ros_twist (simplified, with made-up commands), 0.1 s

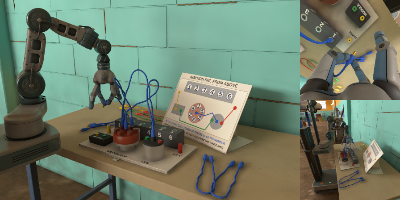R 461 -8 149, 0 -1 -100, -10 99 -1, 9, tips 0 -13 156, 98 0 156, 0 15 157, -97 0 156. Base. Camera -398 -1075 529, 71 65 -27, 67 -74 -2

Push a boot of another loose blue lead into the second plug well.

twist: {linear: {x: 0.202, y: -0.016, z: 0.082}, angular: {x: 0.09, y: -0.11, z: 0.76}}
gripper: {position: 0.000}
thumb: {thumb_x: 0.000, thumb_y: 0.000, thumb_z: 0.000}
index: {index_x: 0.000, index_y: 0.000, index_z: 0.000}
middle: {middle_x: 0.000, middle_y: 0.000, middle_z: 0.000}
ring: {ring_x: 0.000, ring_y: 0.000, ring_z: 0.000}
cmd_vel: {linear: {x: 0.000, y: 0.000}, angular: {z: 0.00}}
